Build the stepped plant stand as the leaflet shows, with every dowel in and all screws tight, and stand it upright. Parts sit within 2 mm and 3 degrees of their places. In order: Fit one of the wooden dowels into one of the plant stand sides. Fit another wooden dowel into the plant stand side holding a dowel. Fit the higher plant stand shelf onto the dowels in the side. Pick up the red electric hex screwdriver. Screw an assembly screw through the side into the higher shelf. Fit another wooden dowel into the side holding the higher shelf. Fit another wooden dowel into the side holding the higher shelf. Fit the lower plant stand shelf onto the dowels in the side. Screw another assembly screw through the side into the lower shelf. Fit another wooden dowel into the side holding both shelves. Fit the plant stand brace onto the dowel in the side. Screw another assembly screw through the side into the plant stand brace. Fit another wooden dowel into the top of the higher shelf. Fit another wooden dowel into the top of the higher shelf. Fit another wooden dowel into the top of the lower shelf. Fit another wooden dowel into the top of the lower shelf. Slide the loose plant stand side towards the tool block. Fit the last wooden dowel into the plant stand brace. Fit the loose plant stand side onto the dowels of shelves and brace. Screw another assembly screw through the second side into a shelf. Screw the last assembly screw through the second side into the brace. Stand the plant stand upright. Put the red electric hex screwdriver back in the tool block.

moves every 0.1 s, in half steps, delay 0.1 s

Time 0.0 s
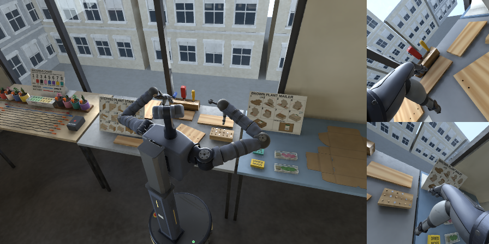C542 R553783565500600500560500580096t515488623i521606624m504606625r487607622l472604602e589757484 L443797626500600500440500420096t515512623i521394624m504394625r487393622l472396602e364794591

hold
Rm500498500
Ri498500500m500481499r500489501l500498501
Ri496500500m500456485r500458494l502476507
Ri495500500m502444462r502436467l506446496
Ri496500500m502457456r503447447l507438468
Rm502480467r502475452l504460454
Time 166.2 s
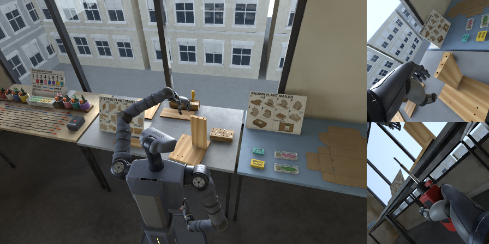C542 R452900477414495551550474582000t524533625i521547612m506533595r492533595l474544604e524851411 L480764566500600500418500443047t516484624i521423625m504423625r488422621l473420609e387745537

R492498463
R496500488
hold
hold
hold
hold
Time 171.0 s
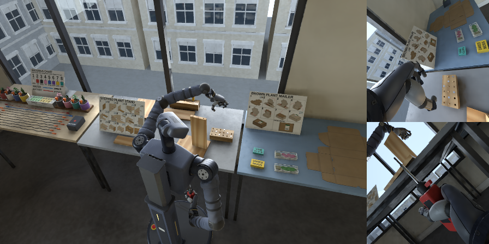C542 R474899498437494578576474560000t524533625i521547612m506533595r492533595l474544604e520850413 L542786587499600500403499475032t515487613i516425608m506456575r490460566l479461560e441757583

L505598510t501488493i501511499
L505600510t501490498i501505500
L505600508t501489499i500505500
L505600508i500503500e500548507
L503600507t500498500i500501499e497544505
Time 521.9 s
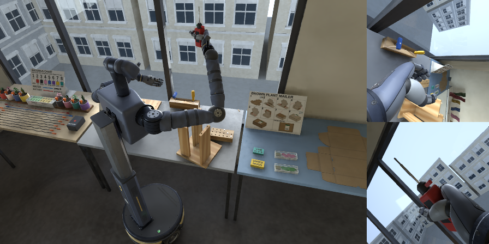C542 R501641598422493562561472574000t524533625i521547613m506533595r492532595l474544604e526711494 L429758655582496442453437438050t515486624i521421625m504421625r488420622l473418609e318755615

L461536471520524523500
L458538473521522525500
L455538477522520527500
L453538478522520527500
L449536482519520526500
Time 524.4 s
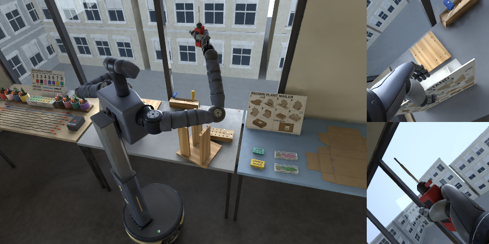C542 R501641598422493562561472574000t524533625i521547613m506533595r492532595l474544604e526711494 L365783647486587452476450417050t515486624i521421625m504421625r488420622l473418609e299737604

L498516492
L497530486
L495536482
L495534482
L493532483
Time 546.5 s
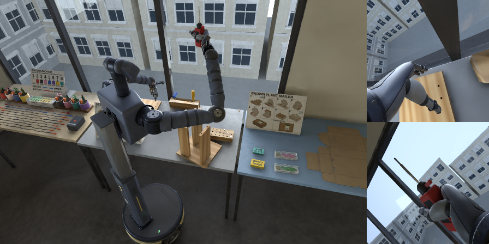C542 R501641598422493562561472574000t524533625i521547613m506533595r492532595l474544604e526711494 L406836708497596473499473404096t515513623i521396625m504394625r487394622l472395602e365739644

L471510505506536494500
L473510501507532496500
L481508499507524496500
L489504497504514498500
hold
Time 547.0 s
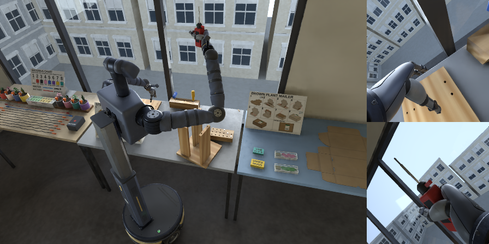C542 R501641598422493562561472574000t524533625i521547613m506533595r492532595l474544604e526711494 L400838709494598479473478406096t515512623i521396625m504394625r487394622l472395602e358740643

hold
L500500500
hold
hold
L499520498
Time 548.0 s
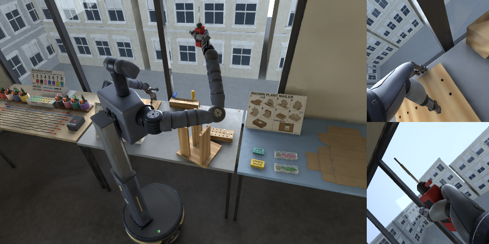C542 R501642598422493562561472574000t524533625i521547613m506533595r492532595l474544604e526711494 L400848708494598479473478406096t515512623i521396625m504394625r487394622l472395602e364747640

L481498469501506502500
L478500460500512500500
L476500456499514498500
L477500453499512498500
L476500452500512500500
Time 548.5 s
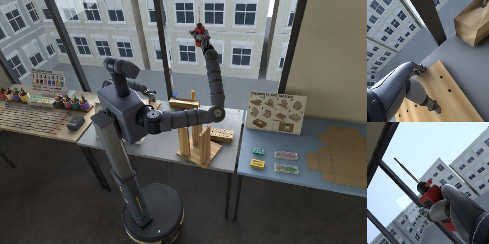C542 R501641598422493562561472574000t524533625i521547613m506533595r492532595l474544604e526711494 L395848699492598480464479409096t515513623i521393624m504393625r487394622l472395602e352741641

L479500457498512501500i500502501m500501500
L485500472498508501500
hold
Li500503501m500502500
Lm500502501
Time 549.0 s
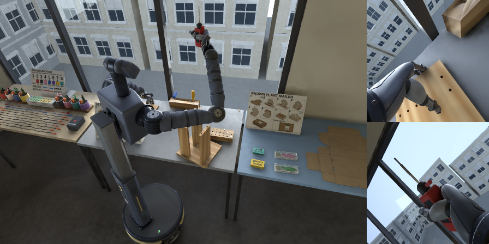C542 R501641598422493562561472574000t524533625i521547613m506533595r492532595l474544604e526711494 L392848693491598480459478411096t515513623i521393624m504393625r487394622l472395602e346739641

L499496498i499503501
L499480503i499503501
L500460504500498500500
L495452503504490498500
L488454500508480498500i500499500m500499500
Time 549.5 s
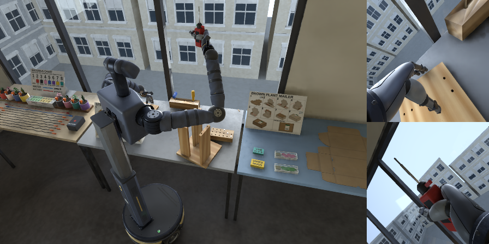C542 R501641598422493562561472574000t524533625i521547613m506533595r492532595l474544604e526711494 L392842694492598481462479410096t515512623i521396625m504395626r487394622l472395602e343735641

L481466499510470497500i500498499m500499499
L481478499511466494500
L482486496511464494500
L482486496511462494500
L484488495508462493500
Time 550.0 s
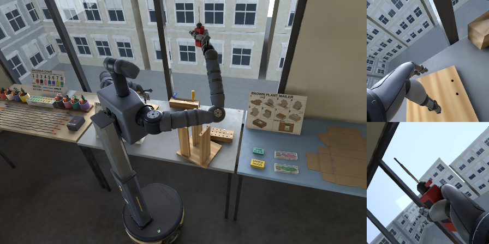C542 R501641598422493562561472574000t524533625i521547613m506533595r492532595l474544604e526711494 L387835693501599490491490401096t515512623i521398625m504394625r487394622l472395602e335732639

L485490494506462494500
L485492494505462493500
L485492494503462494500e497496499
L484496493502462495500e500498500
L484496493501464493500e501496502
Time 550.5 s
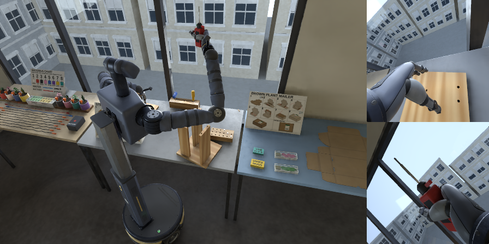C542 R501641598422493562561472574000t524533625i521547613m506533595r492532595l474544604e526711494 L384833692509599496526494404096t515512623i520398626m504394625r487394622l472395602e333731638

L483498494499464494500
L479500495497462495500
L474504494494462494500
L471504493494462494500
L466504496494462497500
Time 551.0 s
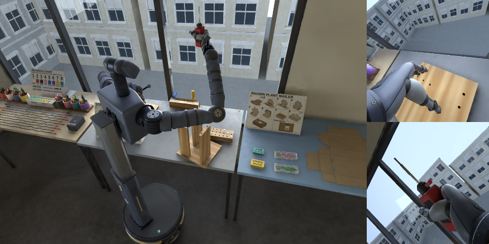C542 R501641598422493562561472574000t524533625i521547613m506533595r492532595l474544604e526711494 L378833691516599498557488419096t515512623i520398626m504394625r487394622l472395602e332731638

L461506496492462498500
L455510497492464498500
L451512497489464497500
L442512498488464500500
L438514500487464501500
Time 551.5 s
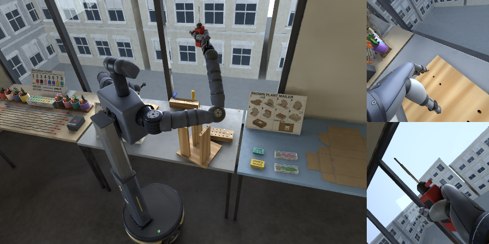C542 R501641598422493562561472574000t524533625i521547613m506533595r492532595l474544604e526711494 L366836690520598495581481445096t515512623i520398626m504394625r487394622l472395602e331731637

L441514501488470502500
L453510501489476501500
L472506499494486501500
hold
hold
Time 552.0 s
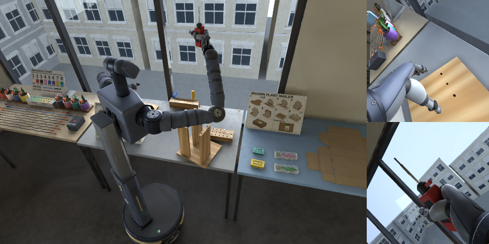C542 R501641598422493562561472574000t524533625i521547613m506533595r492532595l474544604e526711494 L355839690520598491590478462096t515512623i520398626m504394625r487394622l472395602e331732637

hold
L497520499
L497540499
L499546498
L502536499
L511520494
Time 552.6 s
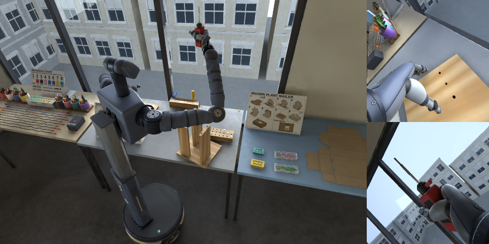C542 R501641598422493562561472574000t524533625i521547613m506533595r492532595l474544604e526711494 L355846690520598491590478462096t515512623i520398626m504394625r487394622l472395602e335738637

L522506490
L535500485
L548500478i501498499
L555500476
L557500475
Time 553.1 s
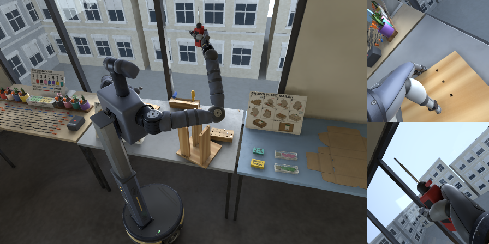C542 R500641598422493562561472574000t524533625i521547613m506533595r492532595l474544604e526711494 L362848686520598492590479462096t515512623i521395624m504394625r487394622l472395602e338739638

L557500475
L557500475
L557500475
L559500474
L557500475i499498499m500501501
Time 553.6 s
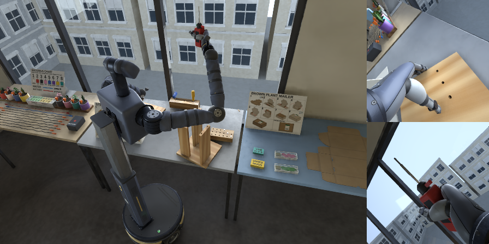C542 R500641598422493562561472574000t524533625i521547613m506533595r492532595l474544604e526711494 L376848681519598492590479462096t515512623i522395624m504393625r487393621l472395602e344742639

L557498475
L557500475
L557500475r501501500
L555498475
L549498478m500502500
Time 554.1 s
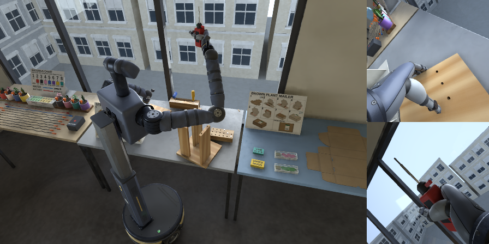C542 R501641598422493562561472574000t524533625i521547613m506533595r492532595l474544604e526711494 L390848675520598492590479462096t515512623i521395624m504393626r488392621l472395602e351745639

L533500484r500502501
hold
Li501498499
Lr500502501
L504500498
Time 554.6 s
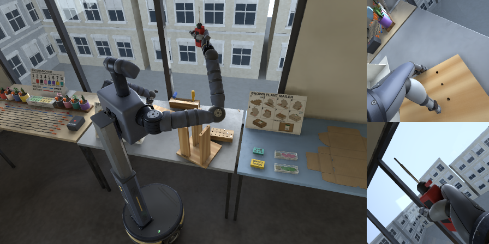C542 R501641598422493562561472574000t524533625i521547613m506533595r492532595l474544604e526711494 L396848672520598491590478462096t515512623i521395625m504394625r488393622l472395602e353746639

L520500491i500497498
L540498481i500496498
L552498474i500496498
L554500473i500495498r499503500
L552500474i500495497
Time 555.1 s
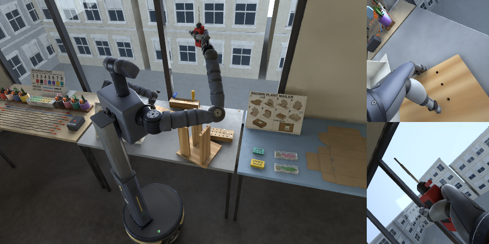C542 R501641598422493562561472574000t524533625i521547613m506533595r492532595l474544604e526711494 L403848669520598491590478462096t515512623i521395624m504393625r488392622l472395602e358748639

L550500475
L550498475i500499499
L551498477i501500500
L551498477i501500500m500502500
L550500475i500499500
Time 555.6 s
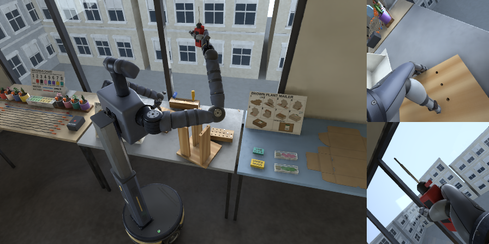C542 R500641598422493562561472574000t524533625i521547613m506533595r492532595l474544604e526711494 L416848663520598491590478462096t515512623i521395625m504393625r487393621l472395602e368751638

L550500475
L550498475i500498499r501503501
L548498476i500499500r501504502
L545500478
L529500486m499502501
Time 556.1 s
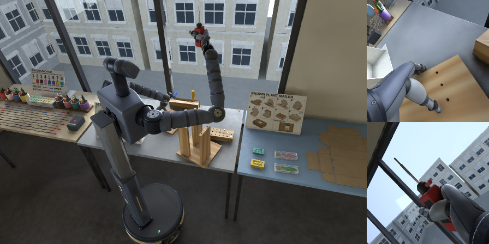C542 R501641598422493562561472574000t524533625i521547613m506533595r492532595l474544604e526711494 L429848656520598491590478462096t515512623i521394624m504393625r488392621l472395602e377754635

hold
hold
hold
L496480500m500501500
L497458504499500498500
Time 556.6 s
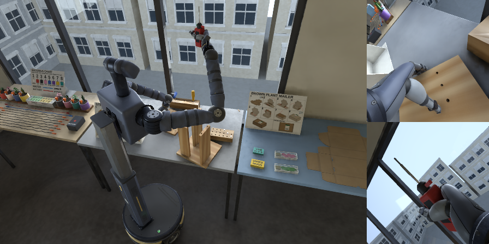C542 R501641598422493562561472574000t524533625i521547613m506533595r492532595l474544604e526711494 L431848655520598491590478462096t515512623i521394624m503394626r488394622l472395602e378753636

L509440513500500491500m501500500r500501500
L526430522498500483500m501499500r500498499
L542424531494500473500
L554424536493500467500r500498499
L561426540494502464500
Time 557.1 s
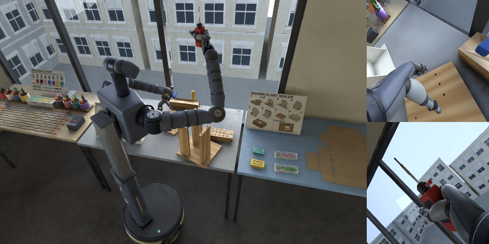C542 R501641597422493562561472574000t524533625i521547613m506533595r492532595l474544604e526711494 L439830661535593489585464462096t515512623i521394624m504394626r488394622l472395602e372745641

L563426536496502463500
L563426536498502462500
L565426535498504462500
L565428540499504464500
L563434540497504465500
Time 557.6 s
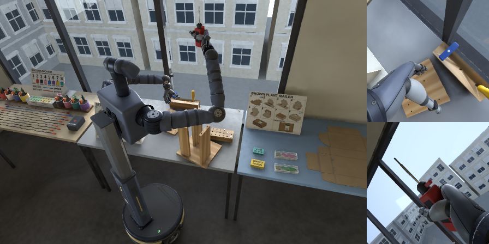C542 R501641597422493562561472574000t524533625i521547613m506533595r492532595l474544604e526711494 L457809671563576485567436462096t515512623i521394624m504394626r488394622l472395602e370740643

L557444537497504470500
L545456532501502477500
L526476518502502487500
hold
L499498498
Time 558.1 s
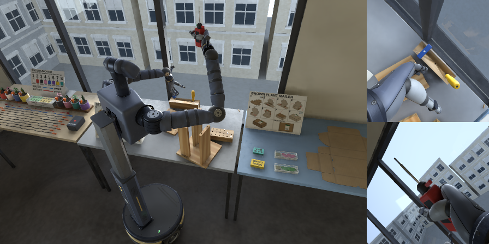C542 R501642598422493562561472574000t524533625i521547613m506533595r492532595l474544604e526711494 L470798679577562482552424461096t515512623i521394624m504394626r488394622l472395602e373738643

hold
hold
hold
L491470491
L481436483
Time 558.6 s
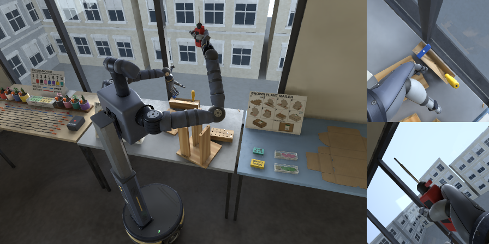C542 R501642598422493562561472574000t524533625i521547613m506533595r492532595l474544604e526711494 L469796678577562482552424461096t515512623i521394624m504394626r488394622l472395602e372738644

L475414479499500498500
L472408474e461458512
L472404474
L472404474
L474404473
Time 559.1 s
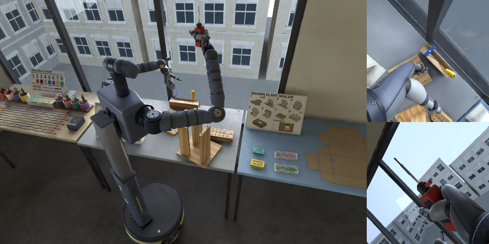C542 R501641597422493562561472574000t524533625i521547613m506533595r492532595l474544604e526711494 L462774672577561483552424461096t515512623i521394624m504394626r488394622l472395602e363729646

L475408475
L477420479
L481438483
L490464490
hold
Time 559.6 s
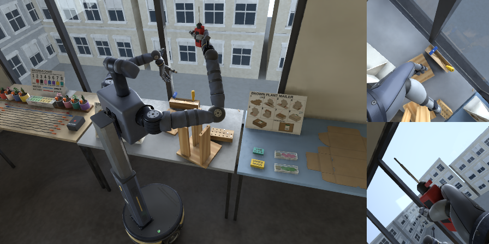C542 R501641597422493562561472574000t524533625i521547613m506533595r492532595l474544604e526711494 L456753666577561483552424461096t515512623i521394624m504394626r488394622l472395602e357721647

hold
hold
hold
B500500495
B500500485
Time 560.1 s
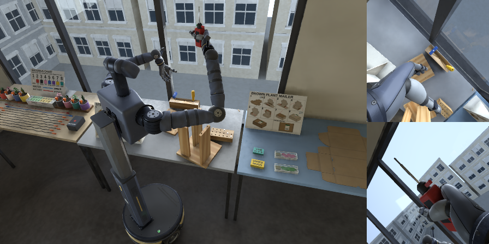C542 R501642598422493562561472574000t524533625i521547613m506533595r492532595l474544604e526711494 L457753667577561482551424461096t515512623i521394624m504394626r488394622l472395602e357721647

B500500474
R504498495 L504498495 B500500464
B500500454
R503498493 L504498495 B500500445
B500500438
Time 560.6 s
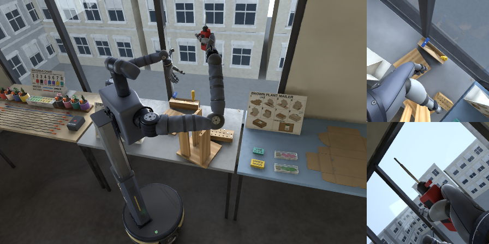C542 R512641581432493573571472564000t524533625i521547613m506533595r492532595l474544604e522711474 L479753655574561471545424454096t515512623i521394624m504394626r488394622l472395602e377721651

B500500433
R497498497 B500500427
B500500423
L500498497 B500500421
R498498496 B500500420
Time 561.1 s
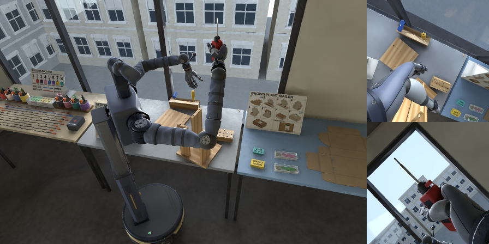C542 R526641545454493588586472543000t524533625i521547613m506533595r492532595l474544604e506711440 L515753626563561452531424443096t515512623i521394624m504394626r488394622l472395602e415721650

B500500420
B501500421
B501500425
L499500502 B500500430
B500500436
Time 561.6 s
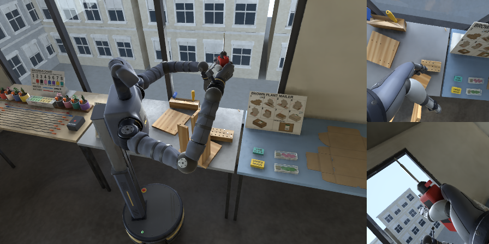C542 R530642505481493598595472516000t524533625i521547613m506533595r492532595l474544604e481711411 L542753587547561436514424437096t515512623i521394624m504394626r488394622l472395602e454721638

B500500443
R497498503 B500500451
L497500503 B500500460
R499498506 B500500470
B500500481
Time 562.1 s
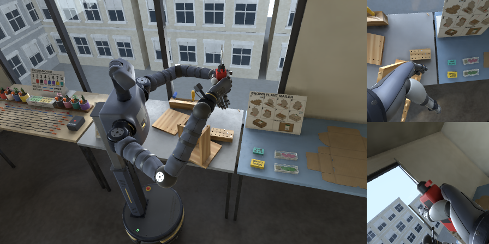C542 R527641482498493600596472500000t524533625i521547613m506533595r492532595l474544604e462711398 L552753560535561429502424435096t515512623i521394624m504394626r488394622l472395602e474721626

R499498506 L499500506 B500500492
R499498506 B506500500
B517500505
B530500509
B541501512
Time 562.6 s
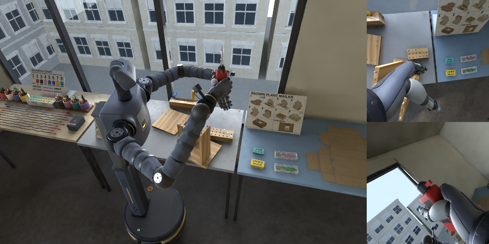C542 R531640482498493600596471500000t524533625i521547613m506533595r492532595l474544604e469711397 L557752560536561429502424436096t515512623i521394624m504394626r488394622l472395602e481721625

B551501515
L508504500 B556501515
B558501515
B555501516
B549501515
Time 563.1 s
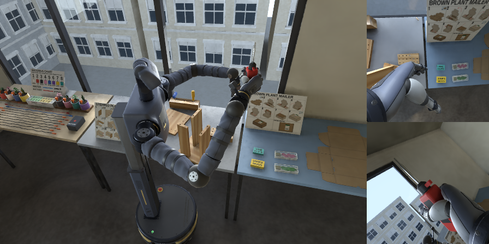C542 R565642487492493599596472506000t524533625i521547613m506533595r492532595l474544604e505711398 L585753566539561431506424436096t515512623i521394624m504394626r488394622l472395602e502721626

B540501512
B529500508
B515500503
hold
hold
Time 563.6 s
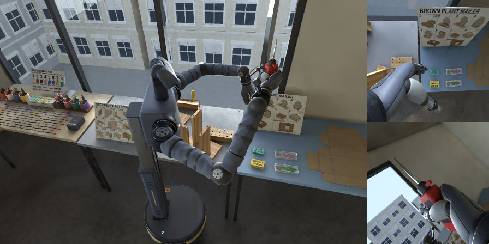C542 R580642490490493599596472508000t524533625i521547613m506533595r492532595l474544604e520711399 L598754569540561432508424436096t515512623i521394624m504394626r488394622l472395602e512721627

hold
hold
hold
hold
hold
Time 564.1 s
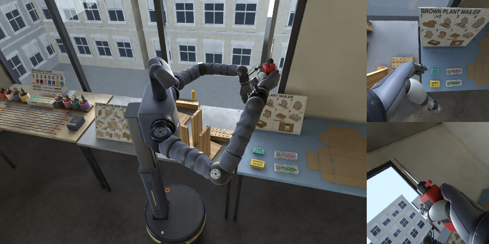C542 R578642490490493599596472508000t524533625i521547613m506533595r492532595l474544604e520711399 L596753569541561432508424436096t515512623i521394624m504394626r488394622l472395602e512721628

hold
hold
Lm500501500
Li498500500m500519498r499509502l500502502
Li496501500m500549482r500542495l502523507
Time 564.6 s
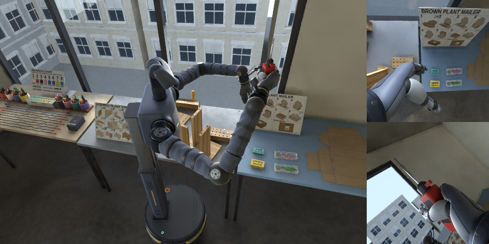C542 R577641490489493599596472508000t524533625i521547613m506533595r492532595l474544604e520711399 L595753569541561432508424436096t515512623i521394624m504398626r488395622l472396602e512721628

Li495501500m501555462r502564467l505554498
Li496501500m502542456r503554447l507563470
Lm502517469r502525451l505541452
Li499500500
Lm500501494l500500482
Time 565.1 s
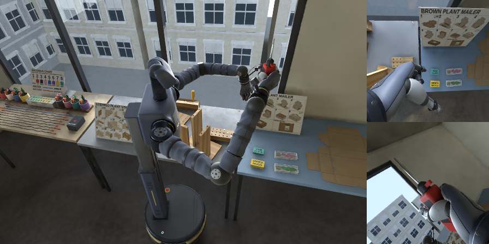C542 R577641490489493599596472508000t524533625i521547613m506533595r492532595l474544604e520711399 L595753569541561432508424436072t515512623i516395624m506457579r490460569l479462565e512721628

Lt500499500i500501500m500500495r500500497l500499495
L497506518506506502500t500491502i500509502r500500499
L494514544514514502500t500489501i500511501
L492520568520520503500t500486500i500516497
L490526580524524504500t500488496i500512493
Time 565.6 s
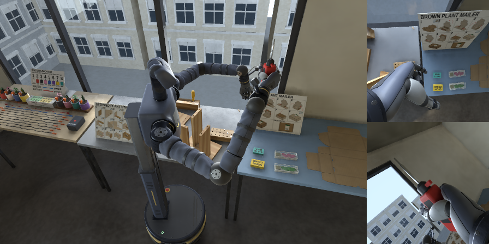C542 R577641489489493599596472508000t524533625i521547613m506533595r492532595l474544604e520711399 L595756578534568435503430429054t515501624i516407625m506457574r490460566l478461560e510720629

L491528585526526505500t500489490i500514484
L492530583526526505500t500488483i500511485
L492530583526526505500t500491486i501510490
L490530582526528505500t501488491i502510497
L488532582526528505500t501489497i501511500
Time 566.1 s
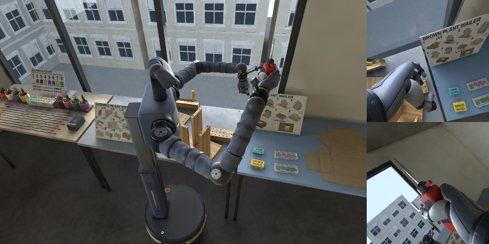C542 R577641490489493599596472508000t524533625i521547613m506533595r492532595l474544604e520711399 L591764601515583446486448416027t516484607i517426608m506457574r490460566l478461560e505719633

L488532582526526505500t501489499i500505500
L488532582526526505500t501491500i500505500
L488534580524528504500t500496498i501508496m500500499r500500499l501500498
L489536578524528504500t500504500i501503500m500499500r501500500l501500499
L489536578523528506500t500501500m500500501r501500500
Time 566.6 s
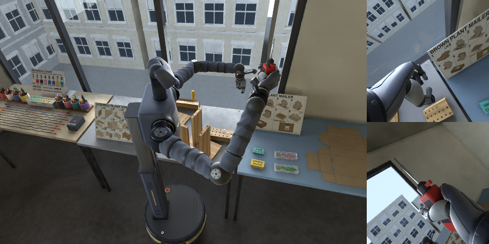C542 R577641490489493599596472508000t524533625i521547613m506533595r492532595l474544604e520711399 L588774623499593464466466412010t517472606i518438606m506457574r490460566l479461559e500720636

L489534576523528506500t500499501m500500501r500500501
L489536576524528504500
L490536574524528504500t501492497i501508496m500500498r499500499l500500499
L491536570523530506500t500499500i499500500m500500499r499500500l500500501
L492538568523530506500
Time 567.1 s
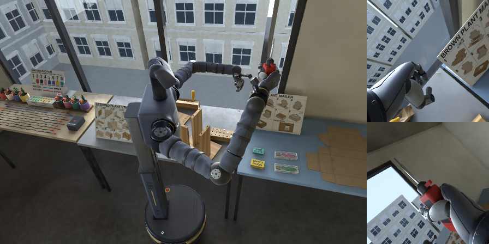C542 R577641490489493599596472508000t524533625i521547613m506533595r492532595l474544604e520711399 L585783643487598484446480418006t517469606i518439606m506457574r490460566l479461559e497721637

L494538567522528504500m500500501l500500501
L495538563522530504500r501500500
L496536559521530506500
L500536554519530505500
L503536549520532503500
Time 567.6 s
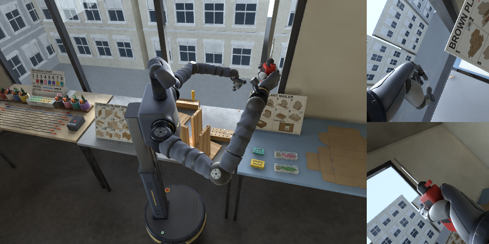C542 R577641490489493599596472508000t524533625i521547613m506533595r492532595l474544604e520711399 L584795662480597511424492435010t517471607i517436608m506457574r490460566l479461560e496724637

L510534540518532503500
L514532533518532503500
L523530521516534500500
L531526509515534500500
L537518496513532499500
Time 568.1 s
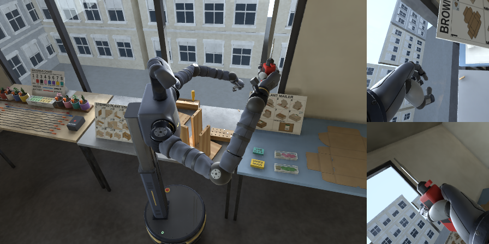C542 R577641490489493599596472508000t524533625i521547613m506533595r492532595l474544604e520711399 L588802670483594530409497458010t517471607i517436608m506457574r491460566l479461560e499727635

L537510487509526498500
L528506487505516497500
L512502493502508499500
hold
L498498499
